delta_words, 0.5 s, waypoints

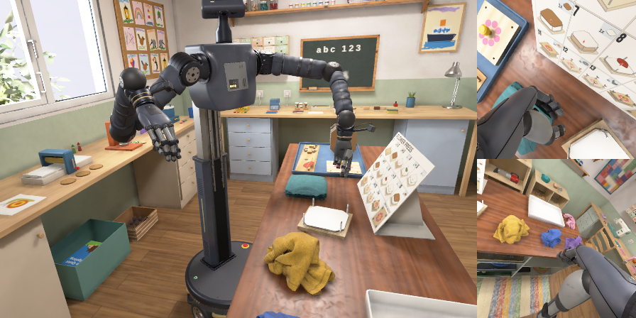R -221 258 812, 0 100 0, 69 0 -72, 96, tips 15 -12 123, 21 106 124, 4 106 125, -13 107 122, -28 104 102. L 417 493 1156, -34 71 -61, -36 -70 -61, 13, tips 15 -33 124, 23 -61 125, 6 -61 125, -10 -40 66, -21 -39 60. Base. Camera 629, -2 34 94, 100 5 0

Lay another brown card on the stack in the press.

R down 1t500500500 L right 128 up 35 away 146 tipaway 18 cw 3 tipright 11t500500500i500500500m500500500r500500500l499500500 B500500500
